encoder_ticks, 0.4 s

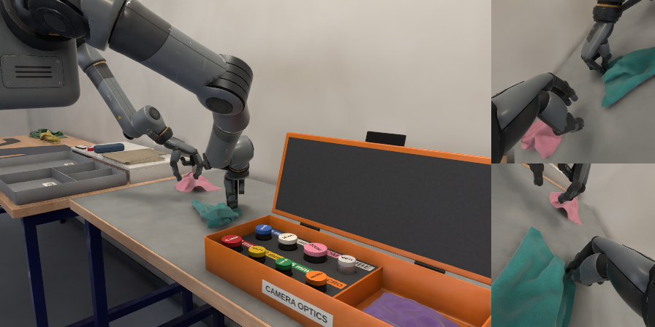R joints 56 32 -91 74 53 -20 22, 604 -7 17, 3 2 -100, 62 78 3, 0, tips 16 42 124, 24 50 125, 6 46 124, -13 40 59. L joints 80 60 -128 100 -16 -19 125, 552 152 88, 5 -3 -100, -89 45 -6, 37, tips 17 -20 123, 26 -73 124, 6 -74 125, -13 -40 67. Torso joints 821. Camera -159 -885 397, 67 71 -21, 73 -68 0
2690,2415,1015,2890,2649,1823,2298,0,16,42,124,24,50,125,6,46,124,-13,40,59,2962,2729,592,3182,1864,1827,3468,37,17,-20,123,26,-73,124,6,-74,125,-13,-40,67,821

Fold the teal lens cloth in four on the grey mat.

2674,2426,1042,2906,2607,1794,2341,0,19,61,117,23,40,121,6,39,120,-13,42,57,2962,2729,592,3182,1865,1827,3468,37,17,-20,123,26,-74,125,6,-73,124,-13,-40,67,821
